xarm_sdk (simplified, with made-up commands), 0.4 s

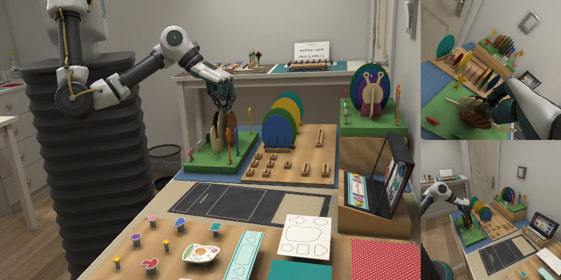R 389 -345 123, 6 -3 -100, 90 -43 7, 0, tips 14 42 124, 24 53 125, 6 53 125, -10 43 56, -22 42 51. Base. Camera 231 -1397 383, 10 94 -31, 99 -14 -9
arm.set_servo_cartesian([388.7, -344.7, 122.7, 175.8, 0.1, 64.3])
arm.set_gripper_position(0)
arm.move_thumb(14.4, 41.8, 123.6)
arm.move_index(23.9, 52.9, 125.1)
arm.move_middle(5.5, 52.9, 124.7)
arm.move_ring(-10.2, 42.8, 56.2)
arm.move_little(-22.0, 41.9, 50.8)
base.move(0.0, 0.0, 0.0)

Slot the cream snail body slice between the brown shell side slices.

arm.set_servo_cartesian([387.6, -344.8, 113.9, 175.8, 0.0, 64.3])
arm.move_thumb(18.1, 75.6, 104.7)
arm.move_index(19.7, 37.5, 117.2)
arm.move_middle(5.0, 35.8, 114.3)
arm.move_ring(-10.5, 42.2, 56.0)
arm.move_little(-21.6, 41.9, 50.7)
base.move(-0.1, -0.1, 0.0)
